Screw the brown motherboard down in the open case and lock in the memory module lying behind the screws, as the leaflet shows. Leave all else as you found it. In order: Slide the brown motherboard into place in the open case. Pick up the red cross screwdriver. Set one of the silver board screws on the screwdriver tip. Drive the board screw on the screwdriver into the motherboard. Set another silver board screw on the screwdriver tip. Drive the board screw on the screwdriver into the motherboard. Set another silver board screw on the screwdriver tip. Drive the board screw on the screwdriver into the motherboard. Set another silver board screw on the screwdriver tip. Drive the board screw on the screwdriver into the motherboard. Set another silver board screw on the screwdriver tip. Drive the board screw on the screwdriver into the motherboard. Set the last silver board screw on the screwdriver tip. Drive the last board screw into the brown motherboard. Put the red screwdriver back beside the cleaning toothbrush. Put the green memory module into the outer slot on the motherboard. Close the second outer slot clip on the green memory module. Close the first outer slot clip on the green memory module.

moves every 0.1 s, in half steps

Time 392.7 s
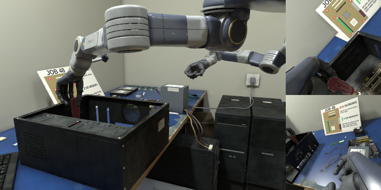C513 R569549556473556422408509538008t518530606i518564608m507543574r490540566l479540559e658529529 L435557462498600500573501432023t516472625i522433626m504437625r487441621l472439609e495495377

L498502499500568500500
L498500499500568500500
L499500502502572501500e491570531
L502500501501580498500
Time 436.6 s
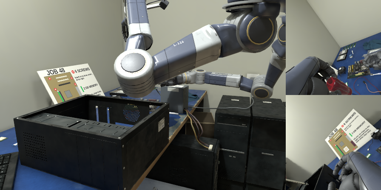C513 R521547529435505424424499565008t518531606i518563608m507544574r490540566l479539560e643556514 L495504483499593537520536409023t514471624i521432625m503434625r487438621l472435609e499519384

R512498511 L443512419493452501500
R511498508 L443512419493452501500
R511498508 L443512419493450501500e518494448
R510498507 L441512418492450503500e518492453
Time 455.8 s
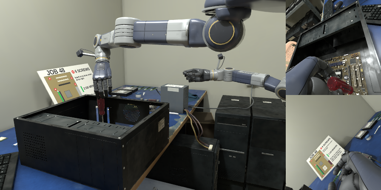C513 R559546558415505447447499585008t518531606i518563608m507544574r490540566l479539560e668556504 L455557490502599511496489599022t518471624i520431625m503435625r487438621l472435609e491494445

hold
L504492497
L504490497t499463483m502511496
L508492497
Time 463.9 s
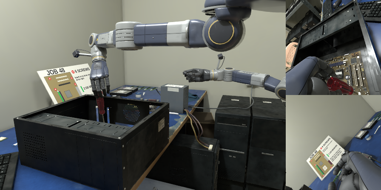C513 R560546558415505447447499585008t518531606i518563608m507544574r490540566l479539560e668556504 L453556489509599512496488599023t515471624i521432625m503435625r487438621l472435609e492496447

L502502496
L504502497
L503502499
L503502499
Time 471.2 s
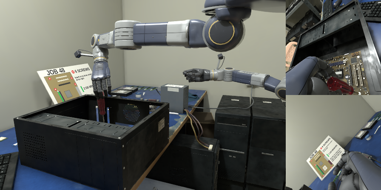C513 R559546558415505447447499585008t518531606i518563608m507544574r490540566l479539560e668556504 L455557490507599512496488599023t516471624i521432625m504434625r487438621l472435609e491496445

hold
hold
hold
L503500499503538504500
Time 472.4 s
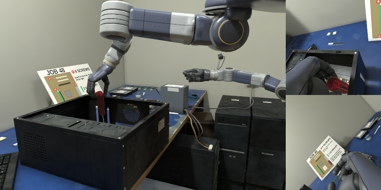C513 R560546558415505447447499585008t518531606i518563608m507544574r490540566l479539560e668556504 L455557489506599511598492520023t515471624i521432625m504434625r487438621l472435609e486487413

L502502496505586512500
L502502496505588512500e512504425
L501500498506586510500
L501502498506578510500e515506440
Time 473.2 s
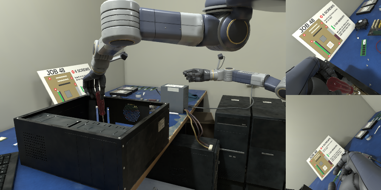C513 R560546558415505447447499585008t518531606i518563608m507544574r490540566l479539560e667556504 L455557488504599512556507418023t515471624i521432625m504434625r487438621l472435609e491491388

L498500499503560506500e505590491
L498500499503564506500e505610507
L501500498505570507500e504600527
L501500498504578509500
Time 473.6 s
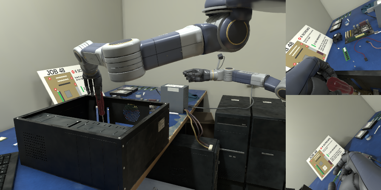C513 R559546558415505447447499585008t518531606i518563608m507544574r490540566l479539560e668556504 L454557488505599513509513401023t515471624i521432625m504434625r487438621l472435609e492511389

L502502501505586512500
L504500502504588513500
L504500502505584512500e478484590
L502500501503556508500
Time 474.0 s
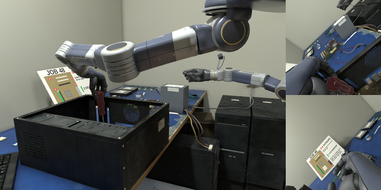C513 R559546558415505447447499585008t518531606i518563608m507544574r490540566l479539560e668556504 L454557489505599515448515416023t515471624i521432625m504434625r487438621l472435609e488514405

hold
hold
L504500497500500500500
hold
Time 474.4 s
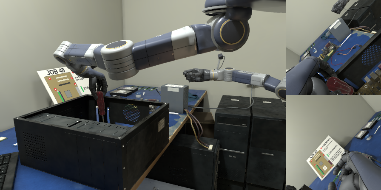C513 R560546558415505447447499585008t518531606i518563608m507544574r490540566l479539560e668556504 L454557488505599515444515418023t515471624i521432625m504434625r487438621l472435609e488513408

hold
hold
hold
hold
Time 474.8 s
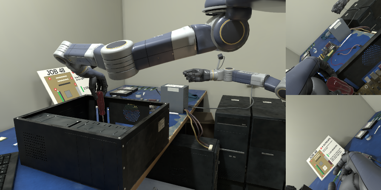C513 R559546558415505447447499585008t518531606i518563608m507544574r490540566l479539560e668556504 L454557489505599515444515418023t515471624i521432625m504434625r487438621l472435609e488513408

hold
hold
Lt505463483
hold
hold
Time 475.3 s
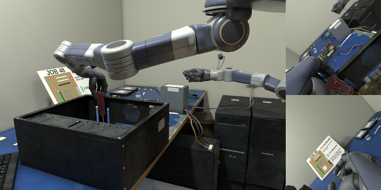C513 R559546558415505447447499585008t518531606i518563608m507544574r490540566l479539560e668556504 L454557489505599514445515418023t515471624i521432625m504434625r487438621l472435609e488513408

L501492498
L502484496498492499500
L502478496496454495500
L501478494494414490500e518500410
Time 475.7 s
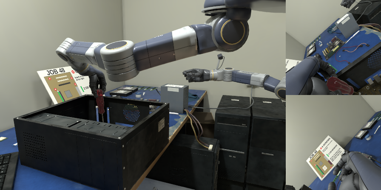C513 R559547558415505447447499585008t518531606i518563608m507544574r490540566l479539560e668556504 L453555488505599513466513407023t515471624i521432625m504434625r487438621l472435609e488513403

L504482493497406489500e519484411
L505490496497412489500e515464431
L505496498497420489500e508450455
L504498500497430492500
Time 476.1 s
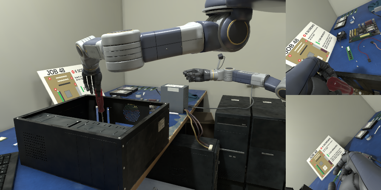C513 R560546558415505447447499585008t518531606i518563608m507544574r490540566l479539560e668556504 L454554488504599512531510405023t515471624i521432625m504434625r487438621l472435609e492506387

L504496502497436492500
L504496500497438492500e495424504
L507498499497438492500e492418523
L507498499497436492500
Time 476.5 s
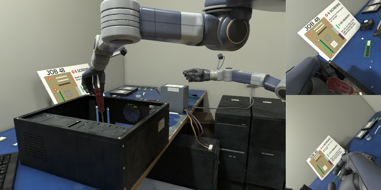C513 R559547558415505447447499585008t518531606i518563608m507544574r490540566l479539560e667556504 L454554488504599511571505430023t515471624i521432625m504434625r487438621l472435609e491490387

L504498500496434491500
L502494501496428491500
L502496501497414489500e484480570
L504498502495402488500
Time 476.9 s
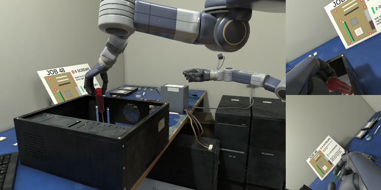C513 R559546558415505447447499585008t518531606i518563608m507544574r490540566l479539560e668556504 L454553488505599511598497482023t515471624i521432625m504434625r487438621l472435609e488484398

L504498502493396487500e484496604
L505496503494392486500e490502610
L506498501492390485500
L506498501492390485500e504522608
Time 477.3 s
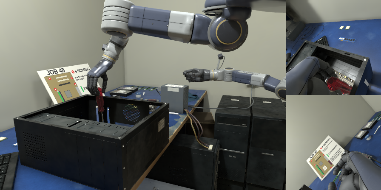C513 R559546558415505447447499585008t518531606i518563608m507544574r490540566l479539560e667556504 L454553489506599511579489560023t515471624i521432625m504434625r487438621l472435609e486484420

L504498500493392483500
L504500500495394484500
L504500500494400486500e523530591
L504500500493412487500
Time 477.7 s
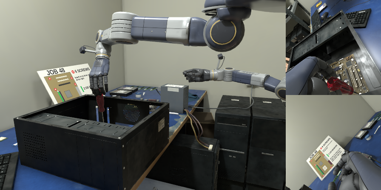C513 R559546558415505447447499585008t518531606i518563608m507544574r490540566l479539560e668556504 L454553489507599512512487599023t515471624i521432625m504434625r487438621l472435609e489491440

L506506501497446494500
L506512501
L504510497
L502506496
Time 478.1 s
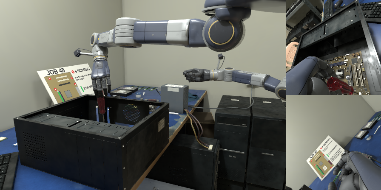C513 R560546558415505447447499585008t518531606i518563608m507544574r490540566l479539560e668556504 L455556490507599512496488599023t515471624i521432625m504434625r487438621l472435609e491494446

hold
L503500499
hold
hold
L504498497
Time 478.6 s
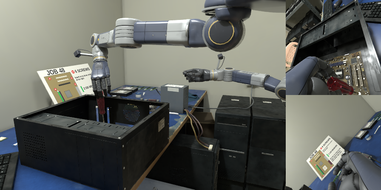C513 R559546558415505447447499585008t518531606i518563608m507544574r490540566l479539560e668556504 L454556490507599512496488599023t515471624i521432625m504434625r487438621l472435609e491494446

L504500497
L504502497
L504502497
L504502497
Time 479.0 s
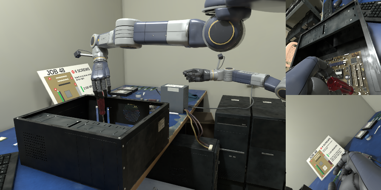C513 R559546558415505447447499585008t518531606i518563608m507544574r490540566l479539560e668556504 L454557490507599512496488599023t515471624i521432625m504434625r487438621l472435609e491495446

L504502497
hold
hold
L504500497503538504500
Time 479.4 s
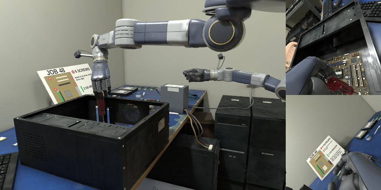C513 R560546558415505447447499585008t518531606i518563608m507544574r490540566l479539560e668556504 L454557490507599512496488599023t515471624i521432625m504434625r487438621l472435609e491495446

L504500497504574509500e480474447
L505500496505586512500
L505502496505588512500
L502502496505588512500e488478433
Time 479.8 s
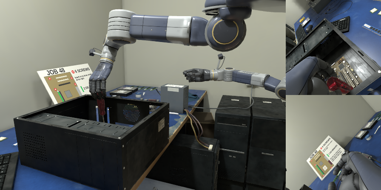C513 R560546558415505447447499585008t518531606i518563608m507544574r490540566l479539560e668556504 L455557489507599511555487582023t515471624i521432625m504434625r487438621l472435609e487489432

L502502496505588512500
L502500496505588512500e495482427
L502502496505588512500
L500502496505588512500e504488419
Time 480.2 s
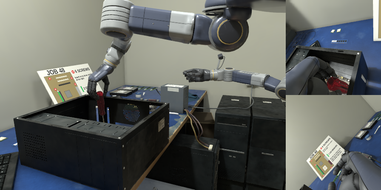C513 R560546558415505447447499585008t518531606i518563608m507544574r490540566l479539560e668556504 L455557489505599511596492528023t515471624i521432625m504434625r487438621l472435609e486485414

L502500496506588510500
L501502498505588512500e511506418
L499502497505586512500
L499502497504578509500e513506444
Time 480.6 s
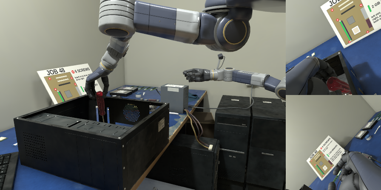C513 R560546558415505447447499585008t518531606i518563608m507544574r490540566l479539560e667556504 L455557488504599511593500462023t516471624i521432625m504434625r487438621l472435609e488485397

L501502498505570507500e512494464
L498502499505564507500
L496502498505560507500
L496502498503556506500
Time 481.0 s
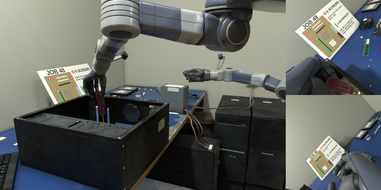C513 R560546558415505447447499585008t518531606i518563608m507544574r490540566l479539560e667556504 L455557488504599512562507422023t516471624i521432625m504434625r487438621l472435609e491488389

L496502498503556508500e503590486
L498500499504562509500e505616498
L499500497505566507500e504610518
L501502498505574507500
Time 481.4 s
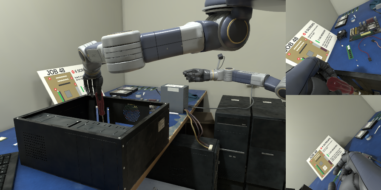C513 R559546558415505447447499585008t518531606i518563608m507544574r490540566l479539560e667556504 L454558488503599513520512403023t516471624i521432625m504434625r487438621l472435609e492509388

L502500501504582509500
L502500501503588511500
L502502501503588511500e475488595
L504500502504564509500
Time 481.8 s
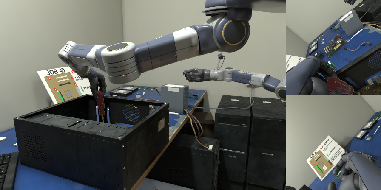C513 R559546558415505447447499585008t518531606i518563608m507544574r490540566l479539560e668556504 L454558488505599514456515411023t516471624i521432625m504434625r487438621l472435609e488513403

L504500502503530504500
hold
hold
L501498498
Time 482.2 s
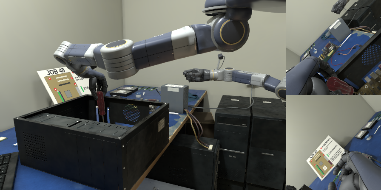C513 R560546558415505447447499585008t518531606i518563608m507544574r490540566l479539560e668556504 L454558489505599515444515418023t516471624i521432625m504434625r487438621l472435609e487512408

L501492498
L501486498498492499500
L502478496496452495500
L502476492494414490500e519498408
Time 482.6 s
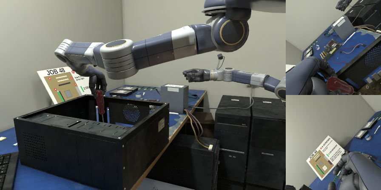C513 R559547558415505447447499585008t518531606i518563608m507544574r490540566l479539560e668556504 L453556489504599513458514410023t516471624i521432625m504434625r487438621l472435609e488512403

L504482493495406488500e518478413
L506490497497410489500e515460433
L506496501497420489500e510450455
L504498502497430492500
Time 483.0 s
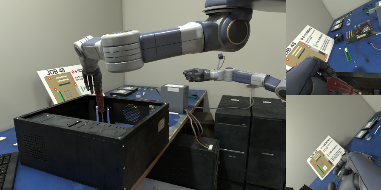C513 R560546558415505447447499585008t518531606i518563608m507544574r490540566l479539560e667556504 L454553488504599512524511404023t516471624i521432625m504434625r487438621l472435609e492504387

L504500500497438492500e497432492
L505498498497440492500
L505496498497440492500e494420524
L506496501497438492500
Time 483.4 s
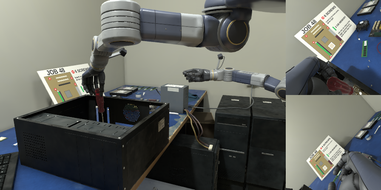C513 R559546558415505447447499585008t518531606i518563608m507544574r490540566l479539560e668556504 L454554488504599511566506425023t516471624i521432625m504434625r487438621l472435609e491488388

L504496500497438492500
L504496502497432492500
L502498501495416488500e485480569
L504498502495404488500
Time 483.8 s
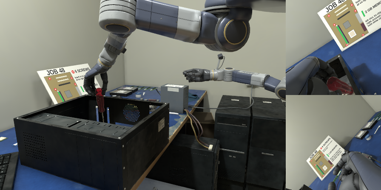C513 R559546558415505447447499585008t518531606i518563608m507544574r490540566l479539560e667556504 L454554488505599511595498470023t516471624i521432625m504434625r487438621l472435609e489482398

L504496502493396487500e486492601
L504496502494392486500
L505496503494392486500e496512606
L506498501492392485500
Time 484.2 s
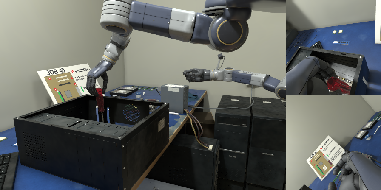C513 R559546558415505447447499585008t518531606i518563608m507544574r490540566l479539560e668556504 L454553489505599512587490548023t516471624i521432625m504434625r487438621l472435609e487482419

L504498500492392485500e509528604
L506500501493392483500
L504500500494398486500
L504502500496406487500
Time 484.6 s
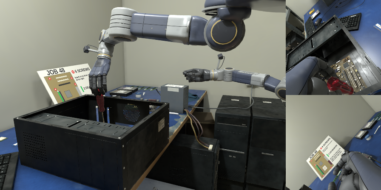C513 R559546558415505447447499585008t518531606i518563608m507544574r490540566l479539560e668556504 L454553489507599512523487596023t516471624i521432625m504434625r487438621l472435609e489489439

L504506500496440491500t503463483m500513494
L505512498497478496500
L505510498
L503506499
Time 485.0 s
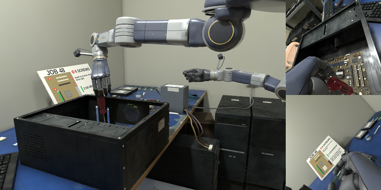C513 R559546558415505447447499585008t518531606i518563608m507544574r490540566l479539560e668556504 L455555490508599511495489599023t515471624i521432625m503435625r487438621l472435609e492494446

hold
L503500499
hold
L504498497
hold
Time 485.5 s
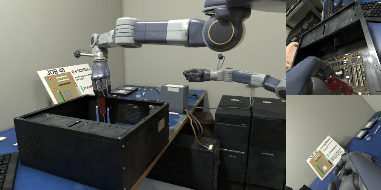C513 R559546558415505447447499585008t518531606i518563608m507544574r490540566l479539560e668556504 L455556490508599512496489599023t515471624i521432625m503435625r487438621l472435609e492494447

L499498497
L495498497
L496500498
hold
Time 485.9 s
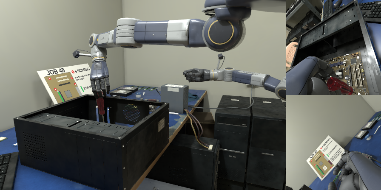C513 R560546558415505447447499585008t518531606i518563608m507544574r490540566l479539560e668556504 L453556490508599512496489599023t515471624i521432625m503435625r487438621l472435609e492494448

hold
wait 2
L504498497
L504500500
L504502500
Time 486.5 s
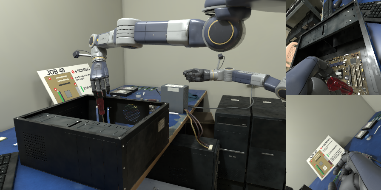C513 R559546558415505447447499585008t518531606i518563608m507544574r490540566l479539560e668556504 L453557490508599512496489599023t515471624i521432625m503435625r487438621l472435609e492495448

L504502497
L504500497
L504500497
hold
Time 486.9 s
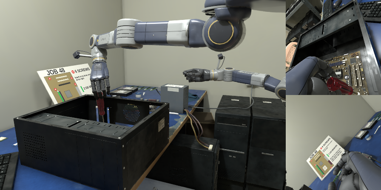C513 R560546558415505447447499585008t518531606i518563608m507544574r490540566l479539560e668556504 L453557490508599512496489599023t515471624i521432625m503435625r487438621l472435609e492495448

hold
L506500497503528506500e488482471
L509500496505558512500
L511500492505570512500
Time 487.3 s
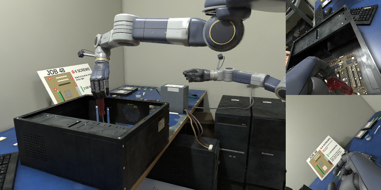C513 R560546558415505447447499585008t518531606i518563608m507544574r490540566l479539560e668556504 L454557490506599512518487598022t515471624i521432625m503435625r487438621l472435609e490491441

L507500495505580512500e484472440
L504500497505586512500e489468435
L505500496505588512500
L503500495505588512500e493480427
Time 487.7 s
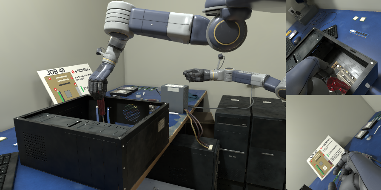C513 R560546558415505447447499585008t518531606i518563608m507544574r490540566l479539560e668556504 L455557489505599513568487572023t515471624i521432625m503435625r487438621l472435609e487485425

L502500496504586509500
L502500496504586509500e501490424
L502500496505588512500
L502500496507588513500e509500421
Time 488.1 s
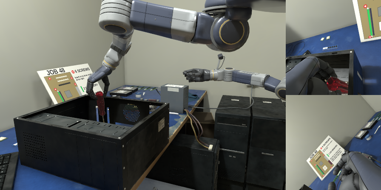C513 R560546558415505447447499585008t518531606i518563608m507544574r490540566l479539560e667556504 L455557488506599512600494505023t515471624i521432625m503435625r487438621l472435609e487482408

L501500498508588511500
L501500498506582510500e514508435
L501500498504570509500t503463483m502512495e511496461
L501500498503562508500
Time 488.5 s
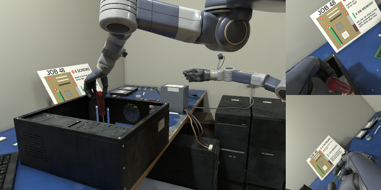C513 R559546558415505447447499585008t518531606i518563608m507544574r490540566l479539560e667556504 L455558488506599512584502445023t515471624i521432625m503435625r487438621l472435609e490482394

L498500499503558506500
L498500499505556507500
L499500497503556506500
L499500497503558508500e504600484
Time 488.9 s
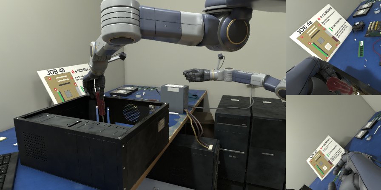C513 R560546558415505447447499585008t518531606i518563608m507544574r490540566l479539560e667556504 L454558488506599513552508415023t514471624i521432625m504434625r487438621l472435609e491492387

L500500500504564509500e505624503
L501498498504570509500e506618528
L503500499503578511500
L503500499503584511500
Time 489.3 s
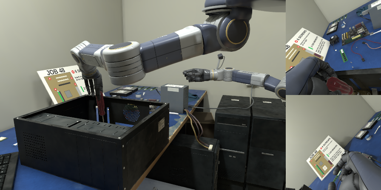C513 R559546558415505447447499585008t518531606i518563608m507544574r490540566l479539560e667556504 L454558488506599513502513401023t514471624i521432625m504434625r487438621l472435609e492514392

L502500501505588512500
L502500501505586512500
L504498500503558508500
L504498500500524504500
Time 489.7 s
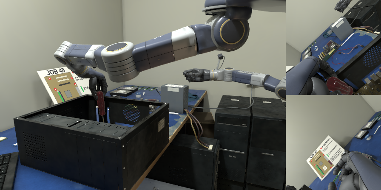C513 R559546558415505447447499585008t518531606i518563608m507544574r490540566l479539560e667556504 L454558489507599513446515417023t514471624i521432625m504434625r487438621l472435609e488514408

hold
hold
L501492498
L499484497498492499500e499490493
